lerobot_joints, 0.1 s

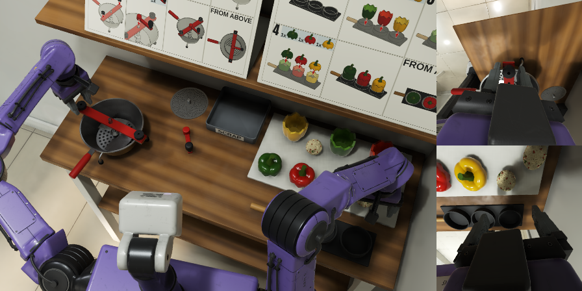R joints 163 -10 -32 115 39 -66 -23, 408 -398 108, 0 0 -100, 0 -100 0, 94. L joints 130 56 50 77 -33 -111 110, 551 427 119, 0 0 -100, 88 -48 0, 38. Torso joints 616. Base. Camera -131 -185 1268, 48 15 -87, 22 -97 -4
{"right_j1.pos": 162.6, "right_j2.pos": -9.8, "right_j3.pos": -32.4, "right_j4.pos": 115.5, "right_j5.pos": 39.0, "right_j6.pos": -66.1, "right_j7.pos": -23.3, "right_grip.pos": 100, "left_j1.pos": 130.2, "left_j2.pos": 56.2, "left_j3.pos": 50.2, "left_j4.pos": 76.5, "left_j5.pos": -32.6, "left_j6.pos": -110.6, "left_j7.pos": 110.1, "left_grip.pos": 40, "t1.pos": 616.2, "forward.pos": 0.0, "left.pos": 0.0, "turn_left.pos": 0.0}

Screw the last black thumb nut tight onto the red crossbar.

{"right_j1.pos": 162.6, "right_j2.pos": -9.8, "right_j3.pos": -32.4, "right_j4.pos": 115.5, "right_j5.pos": 39.0, "right_j6.pos": -66.1, "right_j7.pos": -23.3, "right_grip.pos": 100, "left_j1.pos": 130.3, "left_j2.pos": 56.4, "left_j3.pos": 50.2, "left_j4.pos": 76.8, "left_j5.pos": -32.7, "left_j6.pos": -110.6, "left_j7.pos": 110.2, "left_grip.pos": 0, "t1.pos": 616.2, "forward.pos": 0.1, "left.pos": 0.0, "turn_left.pos": 0.0}
